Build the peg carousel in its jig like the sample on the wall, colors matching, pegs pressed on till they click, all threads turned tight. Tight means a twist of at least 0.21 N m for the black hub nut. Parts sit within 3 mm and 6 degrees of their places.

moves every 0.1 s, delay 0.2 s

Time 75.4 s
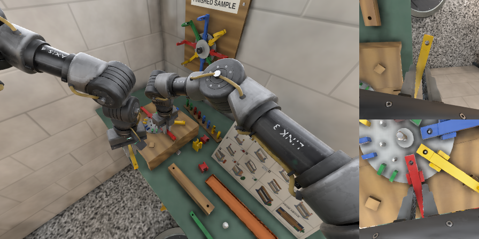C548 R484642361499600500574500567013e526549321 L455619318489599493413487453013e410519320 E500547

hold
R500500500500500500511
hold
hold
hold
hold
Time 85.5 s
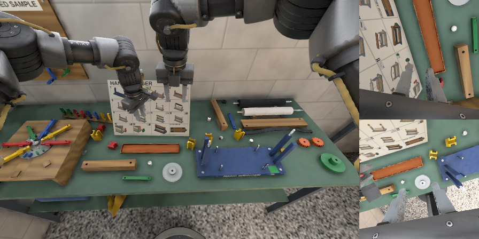C548 R496584352499600500600501493046e546504314 L456619363500600500451500413024e414528324 E500547

R502501501 L502501502 B506501466
R504500501 L504500501 B508501456
B510500447
R503500500 B511500439
L501500500 B512500433
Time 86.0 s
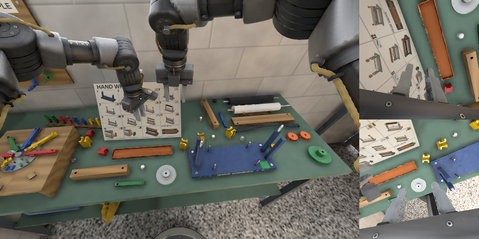C548 R496584352500600500600500493046e548504314 L456619363500600500451500413024e417528326 E500547

L501500500 B513500427
B514500421
L502500500500501500500 B515499418
B516499416
B516499416
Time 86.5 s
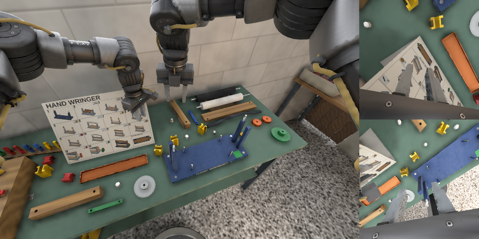C548 R496584352500600500600500493046e550504313 L456619363500600499451500413024e418528327 E500547

B515499417
B514499421
B514499426
B513500433
B512500439
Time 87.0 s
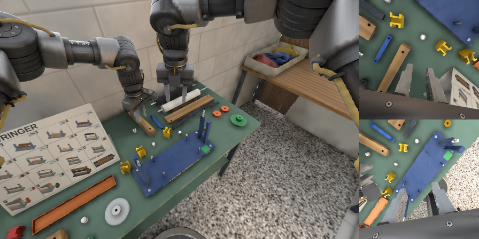C548 R496584352500600500600500493046e546504314 L456619363500600499451500413024e414528323 E500547

B510500447
L499499499 B508500457
L498499499 B506500468
R498499498 B504500480
B502500491
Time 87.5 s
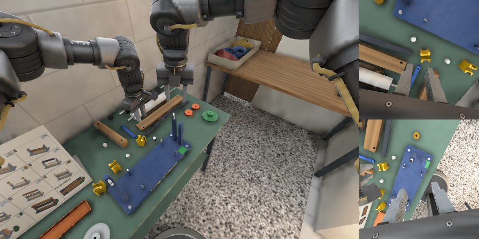C548 R496584352499600500600501493046e547504313 L456619363500600499451499413024e415528324 E500547

R497499499 L498500499500499500500
L498500499
hold
hold
hold
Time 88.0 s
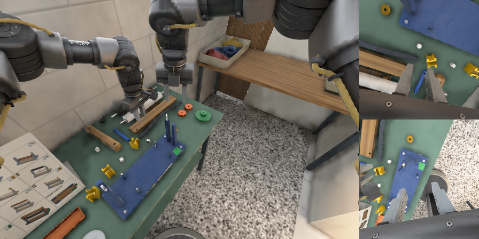C548 R496584352500600500600500493046e546504314 L456619363500600499452499413024e414528324 E500547

L495499502
L486499504500501500500
L474502507500503500500
L463506510501504500500
L456517512501504500500
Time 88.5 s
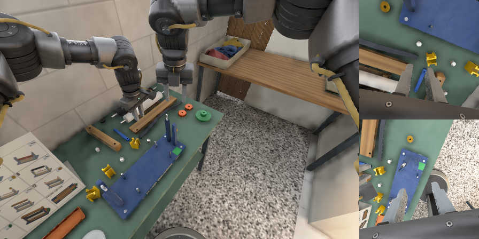C548 R496584352500600500600500493046e546504314 L451619364500600499450499413024e410528323 E500547

L452528514500504500500
L453537514500505500500
L456539514500504500500
R501500500 L461540511501503500500e489531500
L467538509501503500500e493533500
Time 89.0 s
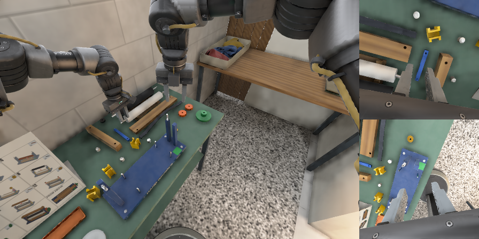C548 R496584352500600500600500493046e546504314 L428632371500600499443500418024e401538322 E500547

L479529506e496528500
L489517504501501501500e498520500
L496507501e498509500
L499502500e500501500
L500500500500500500500
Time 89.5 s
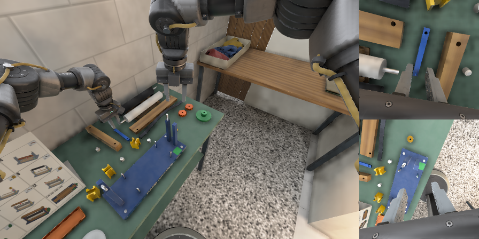C548 R496584352500600500600500493046e546504314 L415647375500600500440500420024e399550322 E500547

hold
hold
L504508497
L507517494
L507526494
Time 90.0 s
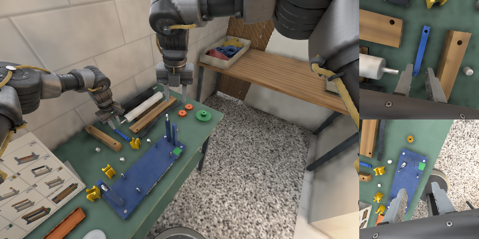C548 R496584352500600500600500493046e546504314 L415648375500600500440500420024e399551322 E500547

L505530497
L502528499
L501523499
L500514499
L500506500
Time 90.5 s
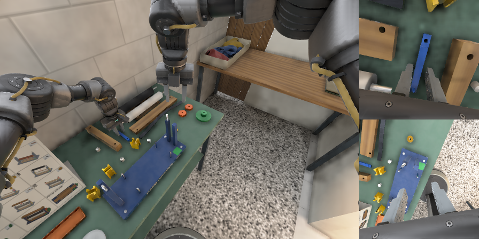C548 R496584352500600500600500493046e546504314 L418662373500600500440500420024e402561323 E500547

L500502500
hold
hold
L500499500
hold
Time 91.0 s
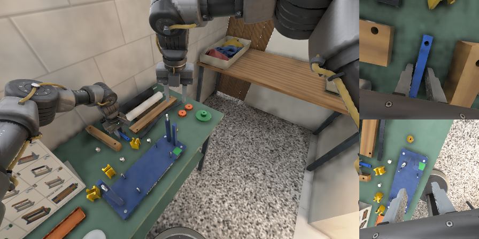C548 R496584352500600500600500493046e546504314 L418665373500600500440500420024e402562323 E500547

hold
hold
L500499500
hold
hold
hold
L500500499500500500476
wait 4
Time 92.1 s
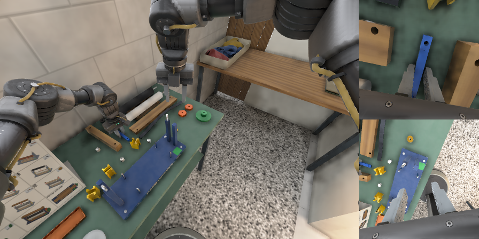C548 R496584352500600500600500493046e546504314 L418665373500600500440500420013e402562323 E500547

hold
L500496500
L500489500
L500476499500499500500
L500462497500498500500
L499452489500493500500
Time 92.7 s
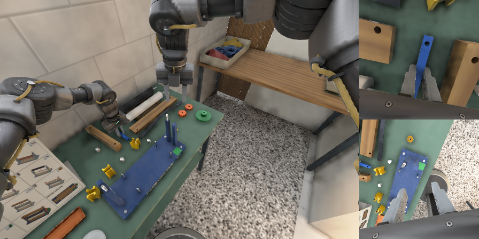C548 R496584352500600500600500493046e546504314 L418660373500600500441500419013e400559322 E500547

L497448476499484500500e468462485
L495449464499476499500
L494452456499471500500
L493455450499467500500e463469471
L492460447499464500500e466465468
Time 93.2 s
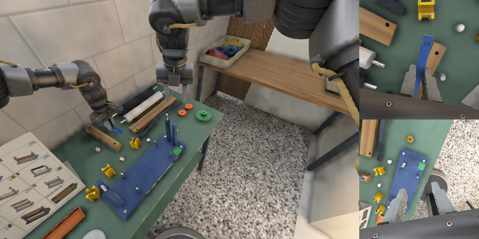C548 R496584352500600500600500493046e546503314 L416633359500600501470501405013e382541313 E500547

L493468446499463500500e470470468
L494480448499464500500e473485471
L495490457499471499500e479496477
L496498471498480499500
L498501485498489500500
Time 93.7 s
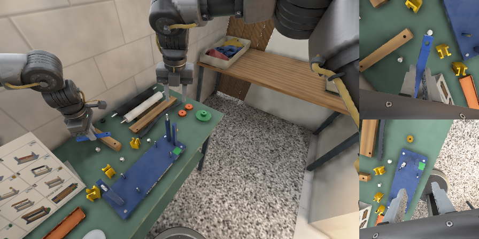C548 R496584352500600500600500493046e546504314 L412619333500600501531501405013e367530297 E500547

L499501495499496500500
hold
hold
hold
L500500499 B500500501
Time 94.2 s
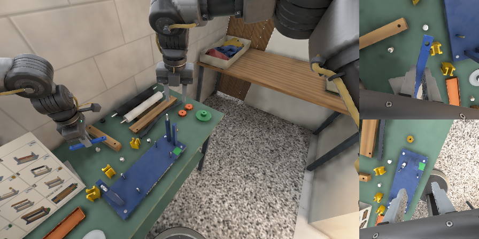C548 R496584352500600500600500493046e546504314 L411619329500600500540500408013e365530295 E500547

B500500506
R500500500 B500500515
B500500524
R498500499 L498500499 B500500532
B500500539
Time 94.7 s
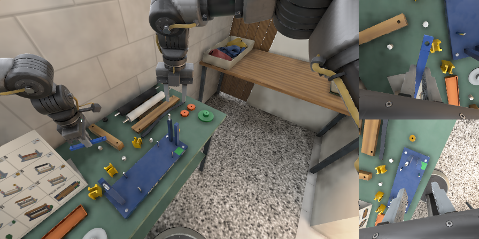C548 R496584352499600500600501493046e546504314 L411619328500600500540500408013e365530295 E500547

B500500546
R499499500 L499499499500499500500 B500500552
L500499499 B500500558
B500500563
R499500499 B500500568
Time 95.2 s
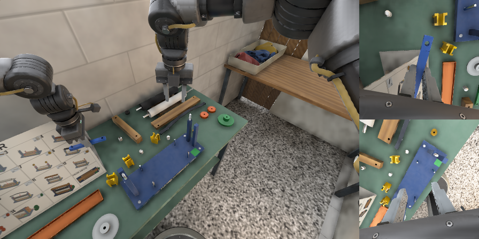C548 R495584352499600500600500493046e545504314 L411619328500600500541500409013e365530295 E500547

R499500499 B500500573
L499500499 B500500576
B500500579
B500500582
B500500583
